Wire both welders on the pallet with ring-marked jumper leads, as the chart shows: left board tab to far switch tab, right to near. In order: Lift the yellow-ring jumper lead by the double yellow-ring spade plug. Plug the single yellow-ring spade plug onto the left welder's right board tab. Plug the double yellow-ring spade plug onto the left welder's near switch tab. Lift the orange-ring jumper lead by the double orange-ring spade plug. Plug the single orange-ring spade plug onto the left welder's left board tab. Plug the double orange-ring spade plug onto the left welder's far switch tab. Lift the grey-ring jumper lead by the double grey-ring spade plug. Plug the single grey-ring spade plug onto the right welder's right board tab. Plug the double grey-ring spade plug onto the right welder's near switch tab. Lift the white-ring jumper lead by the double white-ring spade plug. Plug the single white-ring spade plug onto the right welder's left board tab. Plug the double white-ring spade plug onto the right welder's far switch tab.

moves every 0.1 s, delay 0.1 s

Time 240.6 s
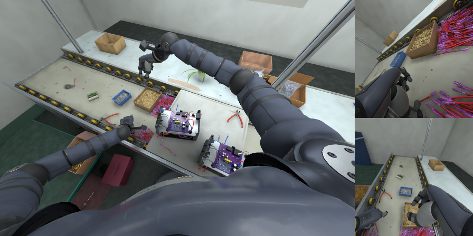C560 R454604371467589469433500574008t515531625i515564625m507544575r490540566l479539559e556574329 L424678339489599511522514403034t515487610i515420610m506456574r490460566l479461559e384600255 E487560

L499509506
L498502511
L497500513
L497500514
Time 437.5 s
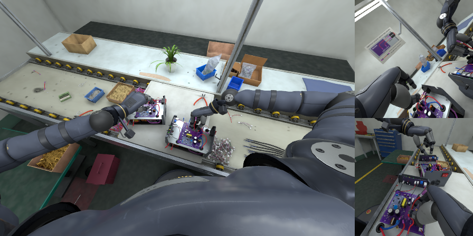C560 R520637314484586451408505538000t515537624i516553626m506545563r490543556l478542551e617568297 L464615336526584548442554438005t515468624i515439625m506457574r490460566l479461560e370576255 E487560

R500501499501500500500
hold
hold
hold
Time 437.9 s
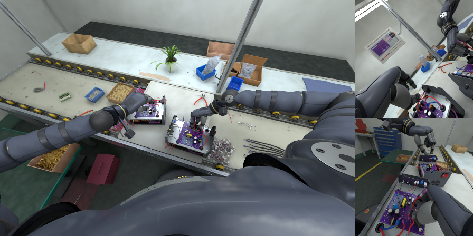C560 R520637314484587453408504538000t515537624i516553626m506545563r490543556l478542551e617567297 L464615336526584548442554438005t515468624i515439625m506457574r490460566l479461560e370576256 E487560

hold
hold
R500501500
R499500500t501509497i502490496m500500501r500500501l500500501
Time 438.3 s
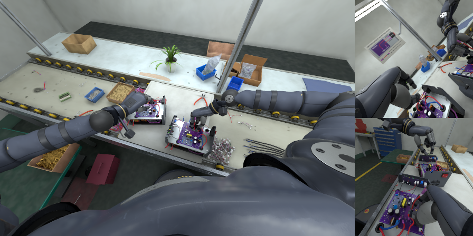C560 R520637314484587453408504538000t515537624i516553626m506545563r490543556l478542551e617567297 L464615336526584548442554438005t515468624i515439625m506457574r490460566l479461560e370576256 E487560

R498498499503498498500t501504499i501497499m500499505r500500503l501499503
R498497499505495497500t501500500i499503500m500499509r500498508l501498507
R499496499506494496500t500499500i499504500m500499506r500498505l500499505
R499495499505495496500i499504500m500500506r500499503l500499503
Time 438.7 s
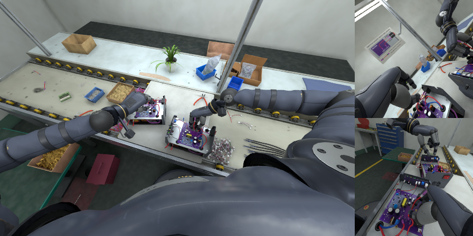C560 R519637313489589456406505534000t515536624i516555626m506544570r490541562l479540556e616567297 L464615336526584548442554438005t515468624i515439625m506457574r490460566l479461560e370576256 E487560

R500497499503497498500r500500502l500500502
R500499499i500501500
Rt501500500r500500502l500500502
Rr500500502
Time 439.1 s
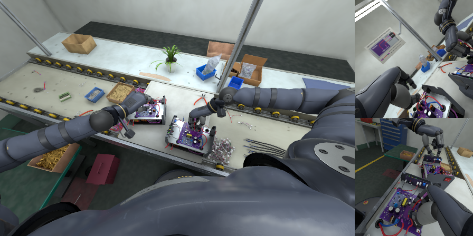C560 R520636313493591459405507531000t515536624i516558626m506544574r490541564l478540558e616566298 L464615336526584548442554438005t515468624i515439625m506457574r490460566l479461560e370576256 E487560

R500500500
hold
R501500501
R501499502t501499501
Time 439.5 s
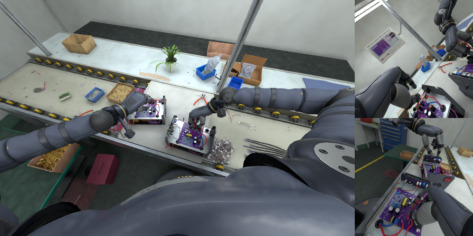C560 R520636313493591459405507531000t515536624i516558626m506544574r490541566l478539559e616566298 L464615336526584548442554438005t515468624i515439625m506457574r490460566l479461560e370576256 E487560

hold
hold
hold
hold
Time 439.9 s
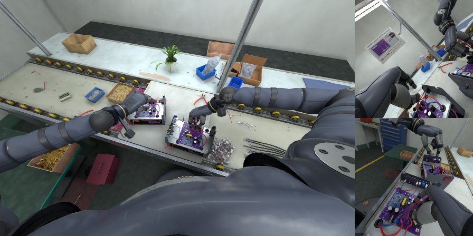C560 R520635314493591459405507531000t516536625i516558626m506544574r490541566l478539559e616566298 L464615336526584548442554438005t515468624i515439625m506457574r490460566l479461560e370576256 E487560

hold
Rt499500500
hold
hold
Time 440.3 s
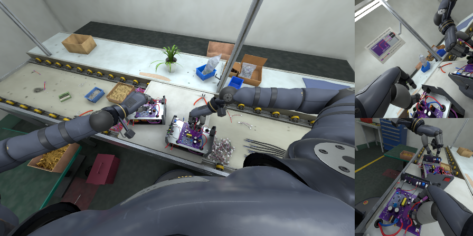C560 R520635314493591459405507531000t515536625i516558626m506544574r490541566l478539559e616566298 L464615336526584548442554438005t515468624i515439625m506457574r490460566l479461560e370576256 E487560

hold
R501502500
Rt500500499
hold
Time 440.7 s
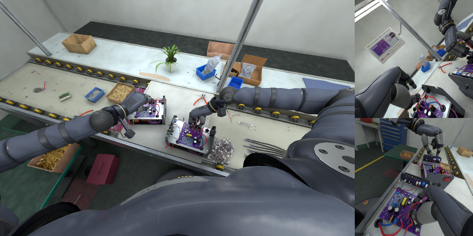C560 R520636314493591459405507531000t515536625i516558626m506544574r490541566l478539559e616566298 L464615336526584548442554438005t515468624i515439625m506457574r490460566l479461560e370576256 E487560

R500501499
Rt500499500
hold
R500500500t500502501i500496500
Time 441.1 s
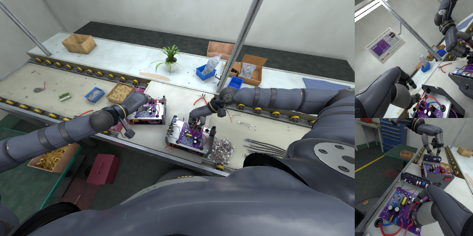C560 R520636314493591459405507531000t515537624i516558626m506544574r490541566l478539559e616566298 L464615336526584548442554438005t515468624i515439625m506457574r490460566l479461560e370576256 E487560

Rt500503501i501495500
Rt500504501i501494500
Rt500499500i501494499
Rt500506498
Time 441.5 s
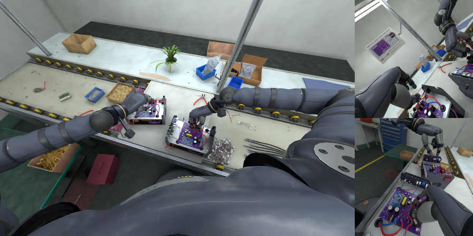C560 R520636314493591459405507531000t515538625i517554626m506544574r490541566l478539559e616566298 L464615336526584548442554438005t515468624i515439625m506457574r490460566l479461560e370576256 E487560

Rt500512497i501491497m500500498r500500499l501500499
Rt500512497m500500497r500500497l501500498
Rm500500497l500500497
Rm500500497r500500497
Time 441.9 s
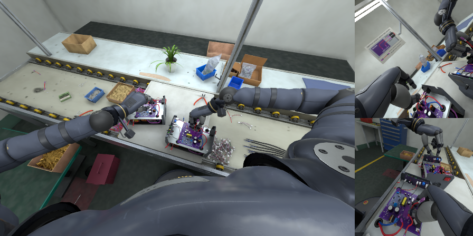C560 R520636314493591459405507531000t515539625i516553626m506544572r490541564l479539558e616566298 L464615336526584548442554438005t515468624i515439625m506457574r490460566l479461560e370576256 E487560

Rl500500498
hold
hold
hold
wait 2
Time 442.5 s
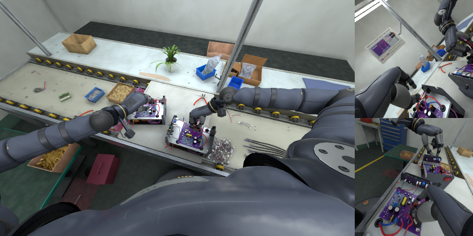C560 R520636314493591459405507531000t515539625i516553626m506544569r490540562l479540556e616566298 L464615336526584548442554438005t515468624i515439625m506457574r490460566l479461560e370576256 E487560

hold
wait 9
R500503500
R500504499
R500504499l500500501
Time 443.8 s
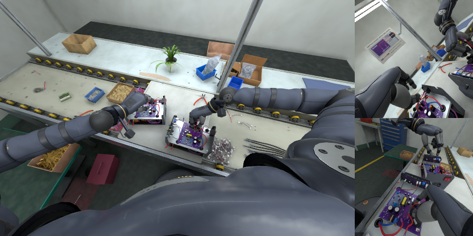C560 R520636314493591459405507531000t515539625i516553626m506544569r490540562l479540556e616566298 L464615336526584548442554438005t515468624i515439625m506457574r490460566l479461560e370576256 E487560

Rm500500501
hold
hold
R501506499
R502507499
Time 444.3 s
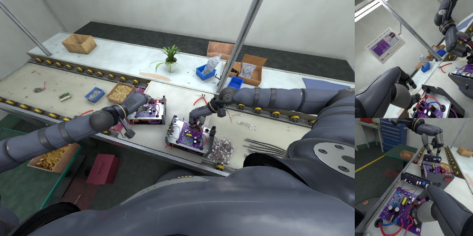C560 R520636314493591459405507531000t515539625i516553626m506544570r490541562l478540556e616567299 L464615336526584548442554438005t515468624i515439625m506457574r490460566l479461560e370576256 E487560

hold
R501507499500500499500
hold
hold
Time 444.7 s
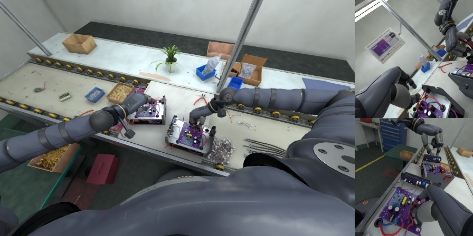C560 R520636314493591459405507531000t515539625i516553626m506544570r490541562l478540556e616567299 L464615336526584548442554439005t515468624i515439625m506457574r490460566l479461560e370576256 E487560

R501506499
hold
hold
R501503499t500510497r500500501
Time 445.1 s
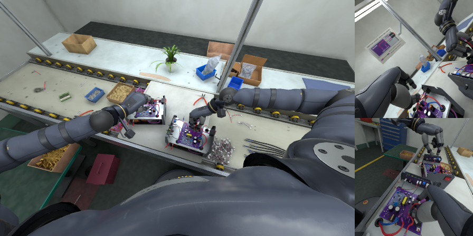C560 R520637314493591460405507531000t515539625i516553626m506544570r490541562l478540556e616567299 L464615336526584548442554438005t515468624i515439625m506457574r490460566l479461560e370576256 E487560

R500500500t500505498i501497499m500500501r500500502l501500501
R499497501t500497499i500504499m500500503l500500502
R498493502t500494499i499507499m500500504r500500502l500499502
R498487505t500494499i499508499r500500502l500500502
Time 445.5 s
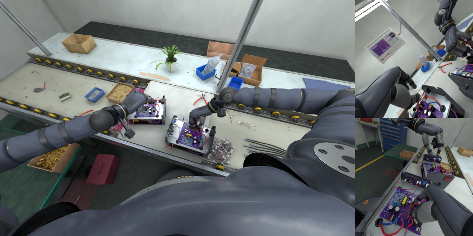C560 R520636314494591459405507531000t515538625i517554626m506544572r490540563l479539557e616566298 L464615336526584548442554438005t515468624i515439625m506457574r490460566l479461560e370576256 E487560

R500484507t500495500i499505500r500500502
R503485509t500498500
R504487510
R503492507t500501500
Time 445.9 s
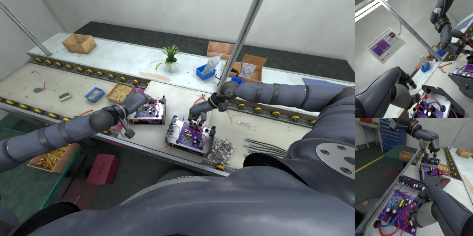C560 R520630316494591459405507531005t515532624i516561625m506544574r490540566l478539559e616565299 L464615336526584548442554438005t515468624i515439625m506457574r490460566l479461560e370576256 E487560

hold
hold
hold
hold
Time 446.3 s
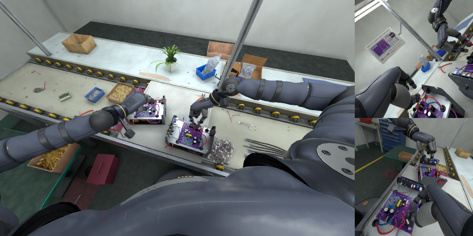C560 R521628318494591459405507531004t515533624i516561625m506544574r490540566l478539559e617564298 L464615336526584548442554438005t515468624i515439625m506457574r490460566l479461560e370576256 E487560

hold
R504498507497507498500t500501500
R508495513493513495500t500504500i501497500
R510494514491514493500
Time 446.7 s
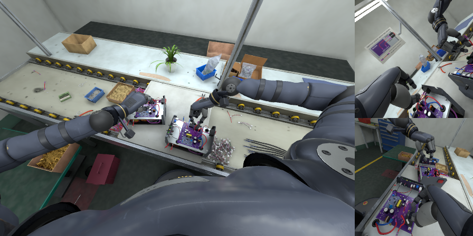C560 R521628318494591459406508532004t515533624i516561625m506544574r490540566l478539559e617564298 L464615336526584548442554438005t515468624i515439625m506457574r490460566l479461560e370576256 E487560

R509495511490514492500t500503500i500497500
R509496508489513492500
R509497506489512492500t501510497i501490497m500500498r500500498l500500499 L502500499499499500500
R509496504489511492500t500502500i500498500m500500499r500499500l501500500 L514495497496496499500
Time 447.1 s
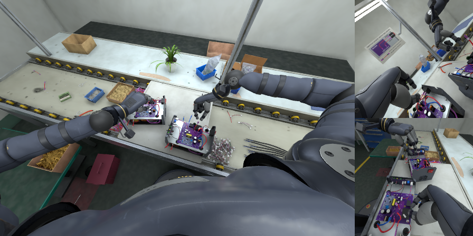C560 R526625324493584446418526551000t515537624i516557625m506544574r490540566l478539559e617562299 L464615336526584548442554438005t515468624i515439625m506457574r490460566l479461560e370576256 E487560

R510496504488511492500t501509497i502492497m500500498r500500499l501500499 L528490495491492499500
R511498503488511491500t499497501i499502501m500500501r500500501l500500501 L538486494488490499500e523501541
R511498504488511491500t500503499i500497499m500499500r500501500l500499500e497495505 L543485492486489499500
R510497504488511492500t500501500i500499500m500500498r500501498l500500498e497494505 L545484491485488499500
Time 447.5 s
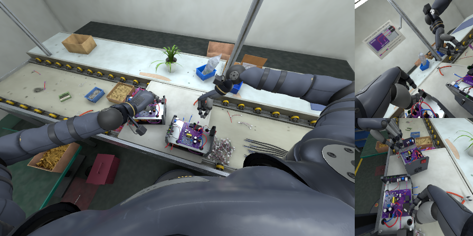C560 R530623325492574433432545558000t516541623i517553624m506544573r490540565l479539559e616561300 L474612334523588541450547427005t515468624i515439625m506457574r490460566l479461560e376577266 E487560

R510497503488511492500t500498501i500502501m500500501r500500501l501500500 L544484491485488499500
R510497502488511491500l500500501 L544484491486488499500
R510497502489511491500 L543485492486488499500
R510498502489511492500t500499500 L539488492485489497500
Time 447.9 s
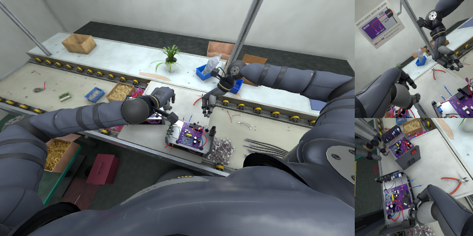C560 R534622326488562422449564558000t515539624i516555625m506543574r490540566l479539559e615559302 L494605329519595524466529411005t515468624i515439625m506457574r490460566l479461560e396578287 E487560

R511499501489511492500 L534491492486491495500e541500521
R510499499490512491500 L526495492487492491500
R509499498490513491500 L518499493487493488500
R509500496492514492500 L511504494488495486500
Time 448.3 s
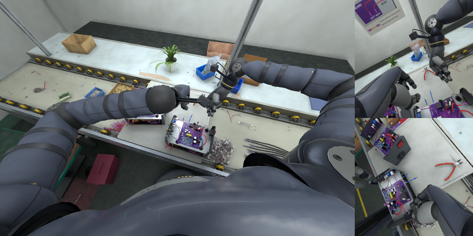C560 R538620326482551416465577554000t515538624i516556626m506544574r490540566l479539560e615558302 L508601325523597508479513403005t515468624i515439625m506457574r490460566l479461560e413579296 E487560

R509501495493514492500 L505507495490497485500
R509502492494515491500 L500509496492497484500
R508503490496515491500 L497511496492498483500
R508504489498516492500 L494512495493499483500
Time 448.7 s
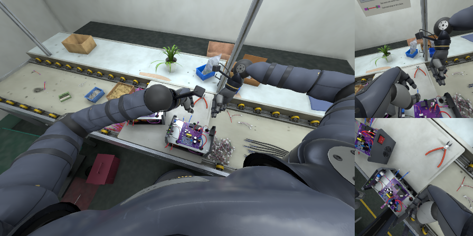C560 R542620324470544415487586549000t515538624i516556626m506544574r490540566l479539560e618557299 L513603322543590494487499401005t515468624i515439625m506457574r490460566l479461560e412588291 E487560

R508505487498516492500 L493513496493499482500
R508506486499516491500 L494514496493498482500e479519470
R507506487499516491500 L494514496493498483500e481517470
R507506487499516492500 L494514496493499483500
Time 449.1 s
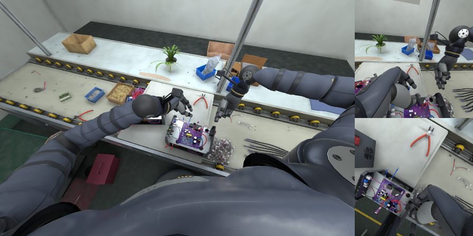C560 R545623319454547425514588546000t515538624i516556626m506544574r490540566l479539560e623556292 L512609320568572485489490401005t515468624i515439625m506457574r490460566l479461560e403598279 E487560

R507505486499516492500 L494514496493499482500
R507505486499516492500 L494514496494498482500
R506505487499515492500 L494514496494498483500
R504503492500509495500 L494514495493499483500
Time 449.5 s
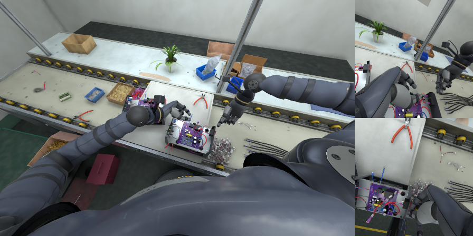C560 R548626313443552437535585539000t515538624i516556626m506544574r490540566l479539560e626554284 L510614318584550480487483402005t515468624i515439625m506457574r490460566l479461560e397605265 E487560

L495513496493499484500
L497508498496499490500
L499503500
R500500500 L500501500500500499500
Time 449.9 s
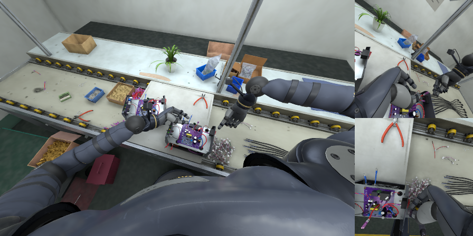C560 R549627312440555442542584535000t515538624i516556626m506544574r490540566l479539560e627553282 L508618317593530478484478404005t515468624i515439625m506457574r490460566l479461560e393607258 E487560

hold
hold
R498502496 L508502496502499500500t500499500i500501500
R497505493 L516505493503498500500t500496499i500502499m500500499r500500499l500500499
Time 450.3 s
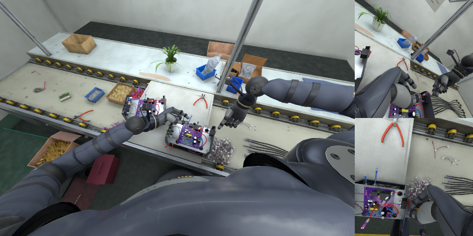C560 R549627312440555441542584535000t515538624i516556626m506544574r490540566l479539560e627553282 L508618317594528478484478404005t515468624i515439625m506457574r490460566l479461560e393607258 E487560

R498507492 L520506493503499500500t500499500i500501500m500500501r499500500l500501500
R497507494499501500500 L521505495502499500500t500497499i500501500m500500499r500500499l500500499
R497507497 L518505496t500495499i500503499m500500497r500500497l500500498
R497506499 L512504497l501500497
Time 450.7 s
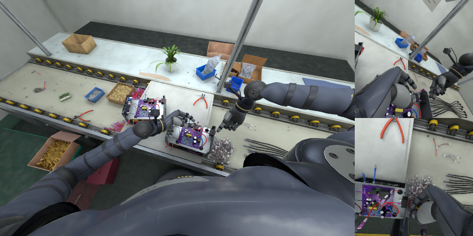C560 R548629309440554441542584535000t515538624i516556626m506544574r490540566l479539560e627554282 L516621314594529481486482403002t515466624i516440625m506457574r490460566l479461559e401614255 E487560

R498503499 L506502499t500501500i500499500m500500501r500500501l500500501
R499501499 Lt500499500i500502500m500500501r500499500l500499500
Li500502500m500500497r500499498l500499498
Lm500500497r500500497
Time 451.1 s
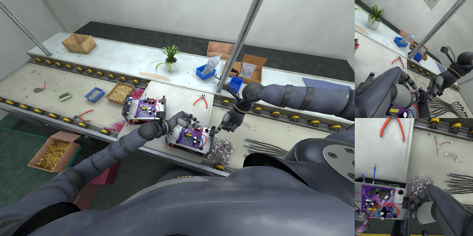C560 R547631308440554441542584535000t515538624i516556626m506544574r490540566l479539560e627555283 L519622313594529481486482403000t515463623i516442624m506457573r490460564l479461558e405617254 E487560

Lt500505501i499496501m500500502r500500502l500500502
Lt500509502i499492502m500501503r500500502l500500502
Lt500508501m500500502r500500502
L501500499t500503500i500497500m500500501r500500502l500500501
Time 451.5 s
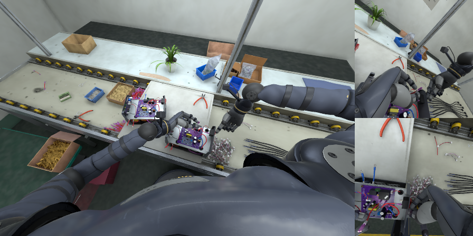C560 R547631308440554441542584534000t515538624i516556626m506544574r490540566l479539560e627555283 L519622313594529481486482403003t515466624i516440625m506457573r490460564l478460558e405617254 E487560

hold
hold
Ll501501501
hold
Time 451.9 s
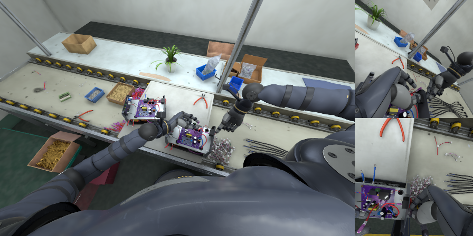C560 R547631308440554441542584534000t515538624i516556626m506544574r490540566l479539560e627555283 L520622313594529481486482403007t515469624i516437625m507457574r490460566l478460559e405617254 E487560

Lt500496500i500502500
Li500503500
L500499500t500496500
Lt500496500i500503500
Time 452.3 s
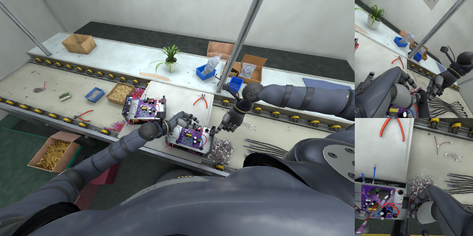C560 R547631308440554441542584534000t515538624i516556626m506544574r490540566l479539560e627555283 L520622313594529481486482403004t515466624i516439625m507457574r490460566l479461560e405617254 E487560

Lt500496500i500503500
Lt499496500i500503500
Lt499496500i500504500
Lt500496500
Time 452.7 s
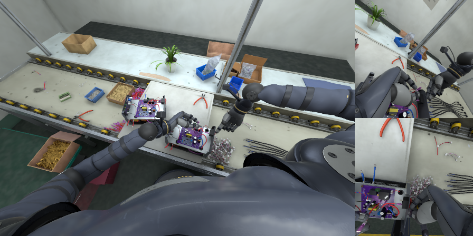C560 R547631308440554441542584534000t515538624i516556626m506544574r490540566l479539560e627555283 L520622313594529481486482403000t515462624i516442625m507457574r490460566l479461560e405617254 E487560

Lt500499500i500501500
Lt501494498i501506498r500500499l500500499
Lt501489496i502510496m500500497r500500497l500500497
Lt501487496i502512496
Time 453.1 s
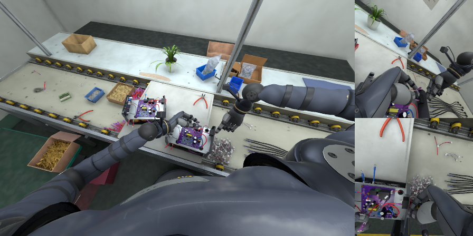C560 R547631308440554441542584534000t515538624i516556626m506544574r490540566l479539560e627555283 L520622313594529481486482403000t515460625i516444626m507457574r490460566l479461560e405617254 E487560

Lt501488496i502512496m500500497r500500497l501500497
Lm500500497r500500497l501499497
Lm500500497r500500497
Lm500500497r500500497l500500498
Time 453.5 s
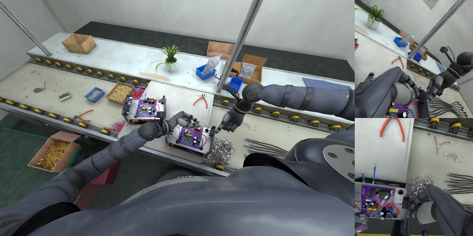C560 R547631308440554441542584534000t515538624i516556626m506544574r490540566l479539560e627555283 L520622313594529481486482403000t515459624i516444625m507456570r490460562l479461556e405617254 E487560

Lm500500497r500500497l500500498
hold
Lm500500497r500499498l500499498
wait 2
L503501501503503507500m500499498r499499499l500499499
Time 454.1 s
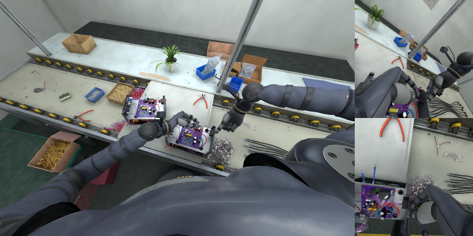C560 R547631308440554441542584534000t515538624i516556626m506544574r490540566l479539560e627555283 L520622313594529481486482403000t515459624i516444625m507456565r491459558l479460552e405617254 E487560

L506502503506505514500
L507502504507506516500e505490525
R499500501 L507502503507506516500r500499499e506489526
L507502502507506516500e509490525
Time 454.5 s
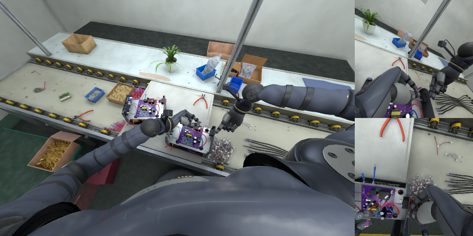C560 R547631308440554441542584535000t515538624i516556626m506544574r490540566l479539560e627555283 L521623314587545478483486402000t515459624i516444625m507455563r490458557l478459551e407614261 E487560

L507502502507505516500e511490524
L508502503507505516500
L508503502507506517500
L508503502507506517500
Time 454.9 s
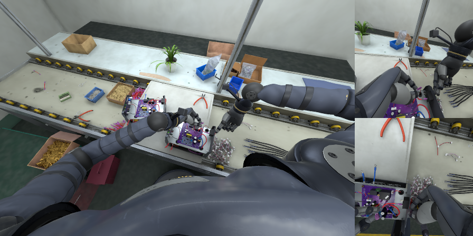C560 R547631308440554441542584534000t515538624i516556626m506544574r490540566l479539560e627555283 L524624315574564478478491403000t515459624i516444625m507455563r490458556l478459551e411610272 E487560

L508503502507506516500
L508503501507506516500
R499499500 L507503501507506516500
L507504501507506516500
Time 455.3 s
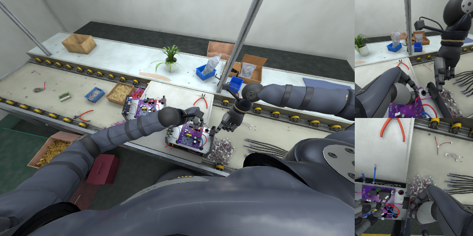C560 R547631308440554441542584535000t515538624i516556626m506544574r490540566l479539560e627555283 L527627316553582480471495404000t515459624i516444625m507455563r490458556l478459551e418604282 E487560

L508505500507505516500
L508506499507505516500
L508506499507506516500
L507506499507506516500
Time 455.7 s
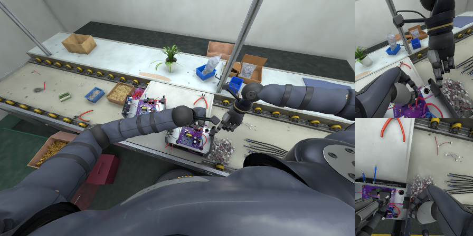C560 R546631308440554441542584534000t515538624i516556626m506544574r490540566l479539560e627555283 L529630316527595487463497407000t515459624i516444625m507455563r490458556l478459551e428599289 E487560

R499500500 L507507498507506515500e523485513
L506510497505504512500
L504512496504503508500
L502508496
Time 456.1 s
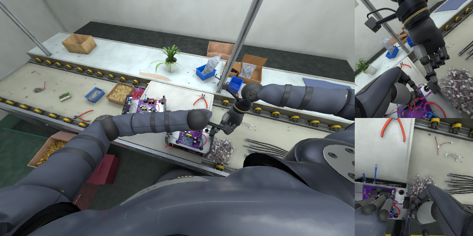C560 R546631309440554441542584535000t515538624i516556626m506544574r490540566l479539560e626555284 L531633316505600495456497410000t515459624i516444625m507455563r490458556l478459551e437594294 E487560

hold
hold
L500500500
L500501500501500500500
